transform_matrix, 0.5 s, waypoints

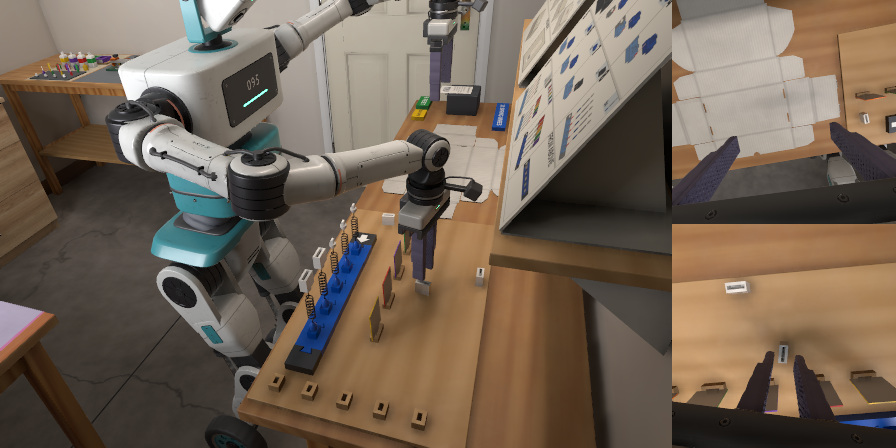R 534 -103 75, 0 0 -100, -20 -98 0, 28. L 466 362 284, 0 0 -100, 0 -100 0, 128. Base. Camera 692 -838 700, -35 75 -56, 93 37 -8
right matrix: 0.980 -0.197 -0.003 0.534 -0.197 -0.980 -0.002 -0.103 -0.002 0.002 -1.000 0.075; gripper: 0.028
left matrix: 1.000 0.002 0.000 0.466 0.002 -1.000 -0.001 0.362 0.000 0.001 -1.000 0.284; gripper: 0.128
base: 0.000 0.000 0.000

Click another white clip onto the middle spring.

right matrix: 0.993 -0.119 0.003 0.535 -0.119 -0.993 0.004 -0.101 0.003 -0.005 -1.000 0.028
